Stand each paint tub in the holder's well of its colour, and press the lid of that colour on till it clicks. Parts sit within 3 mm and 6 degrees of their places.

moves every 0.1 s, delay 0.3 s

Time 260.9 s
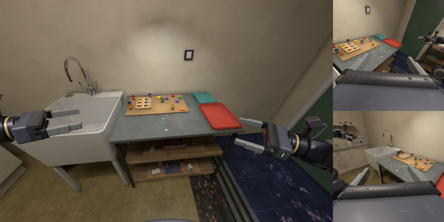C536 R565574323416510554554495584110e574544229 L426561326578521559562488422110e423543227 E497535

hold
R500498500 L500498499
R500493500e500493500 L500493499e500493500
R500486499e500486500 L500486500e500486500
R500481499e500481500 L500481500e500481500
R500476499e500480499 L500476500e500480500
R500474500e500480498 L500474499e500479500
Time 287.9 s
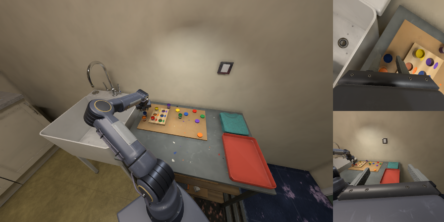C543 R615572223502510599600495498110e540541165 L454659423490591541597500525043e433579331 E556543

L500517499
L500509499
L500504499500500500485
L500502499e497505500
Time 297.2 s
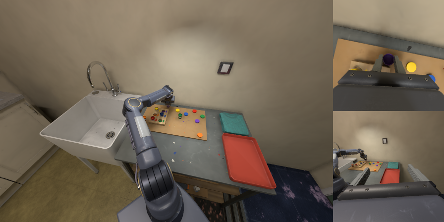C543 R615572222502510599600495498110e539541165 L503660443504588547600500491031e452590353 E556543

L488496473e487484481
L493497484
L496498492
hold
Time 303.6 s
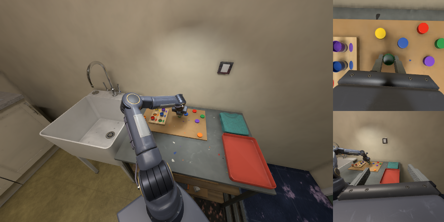C543 R615572222502510599600495498110e539541165 L526662414511591540596500472031e455584352 E556543

L456494476499493500500
L457495477499493500500
L457496478500493500500
L460496479500494500500e486482466
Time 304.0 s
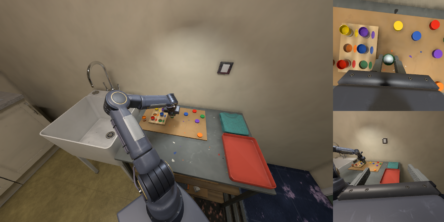C543 R615572223502510599600495498110e540541165 L508657405507591541598500482031e445574339 E556543

L469496484500496500500e489489474
L479497489500497500500
L488499493
L494499496
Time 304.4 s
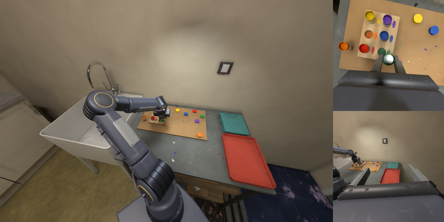C543 R615572223502510599600495498110e540541165 L491655397504591542600500491031e439566325 E556543

hold
hold
hold
hold
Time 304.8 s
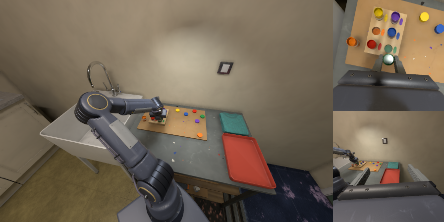C543 R615572223502510599600495498110e540541165 L488655395504591541600500492031e438564321 E556543

L499500500
hold
L500500500
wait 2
L501501508
L502504516
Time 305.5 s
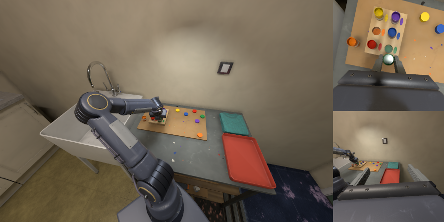C543 R615572223502510599600495498110e540541165 L487655395503591541600500492031e437564322 E556543

L502508519
L501512518
L500513512
L500514505
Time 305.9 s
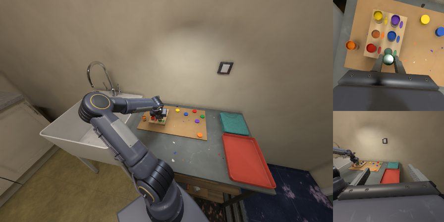C543 R615572222502510599600495498110e540541165 L488657401504591541600500492031e437568327 E556543

L500514501
L501514499
L501511499
L500508499
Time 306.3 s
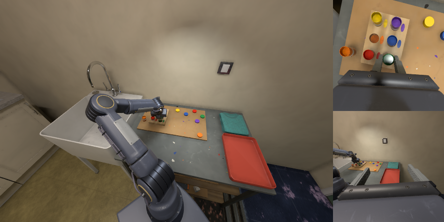C543 R615572223502510599600495498110e540541165 L488664404503591541600500492031e437573331 E556543

L500504499
L500501499
hold
hold
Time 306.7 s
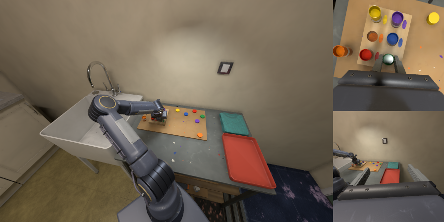C543 R615572223502510599600495498110e540541165 L488668404503591541600500492031e437575333 E556543

L500500499500500500512
hold
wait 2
L500492500e499499497
L499480500e500492492
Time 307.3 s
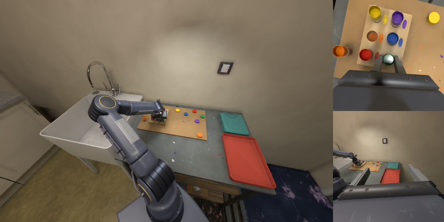C543 R615572223502510599600495498110e540541165 L488668404503591541600500492043e437575333 E556543

L494473501500496500500e502486488
L486472502500491500500e504483487
L479479503500486500503e504485489
L476489504500484500500e504490494
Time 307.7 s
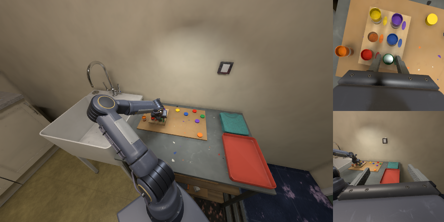C543 R615572223502510599600495498110e539541165 L488662404503591541600500493043e437572330 E556543

L476498504500482500500e503495498
L476501503500482500500
L478502503500483500500
L477503503500482501500
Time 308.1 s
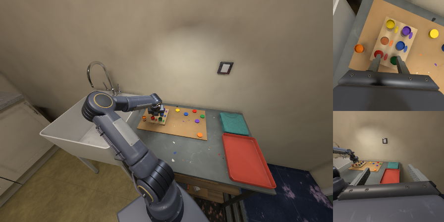C543 R615572223502510599600495498110e539541165 L479655406494591541599500514046e439567327 E556543

L478503503500482501500
L478503502500482500500
L477503502501483500500
L475503503500483500500
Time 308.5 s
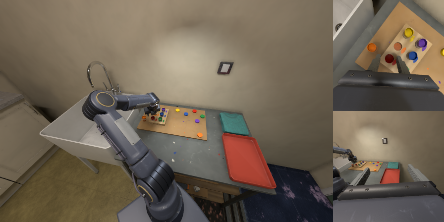C543 R615572223502510599600495498110e539541165 L469657408483591538592500540046e441567328 E556543

L476503503500485500500e497507504
L481503502500489500500e496507503
L487501501500493501500
hold
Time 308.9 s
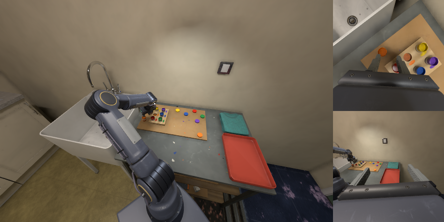C543 R615572223502510599600495498110e539541165 L458658409474591532578500563046e440568330 E556543

hold
hold
hold
L499510499
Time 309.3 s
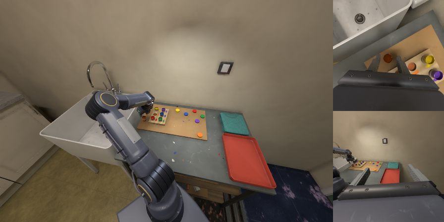C543 R615572223502510599600495498110e539541165 L454659410471591530572500569046e440569330 E556543

L499520499
L500522500
L500517500
L500510499
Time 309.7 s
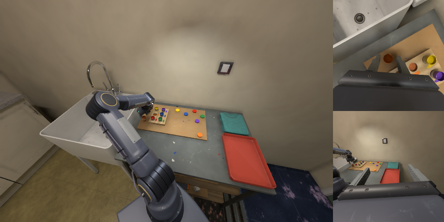C543 R615572223502510599600495498110e539541165 L454663410471591530572501569046e439571332 E556543

L500504499500500500482
L500502499
L500501499
hold
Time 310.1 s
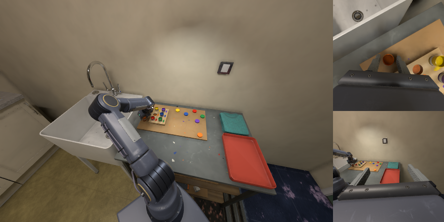C543 R615572223502510599600495498110e540541165 L454669410471591530573501569046e439574334 E556543

hold
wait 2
L502486500
L505473500500501500500e503487491
L513468501501505500500e504486491
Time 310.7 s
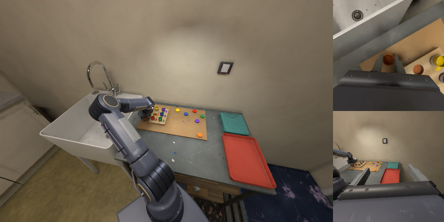C543 R615572223502510599600495498110e539541165 L454669410471591530573501569031e439574334 E556543

L521471502500511500500
L526479503500515500500
L526489504500517500500
L526495504500518500500
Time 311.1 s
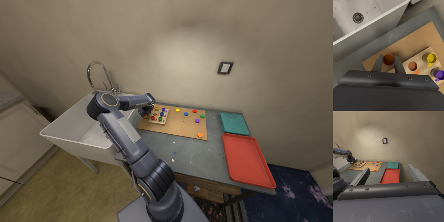C543 R615571223502510599600495498110e540541165 L458659410473591532576500565031e441569330 E556543

L528498504500518499500
L526501503500516499500
L523501502500513500500
L516501502500508500500
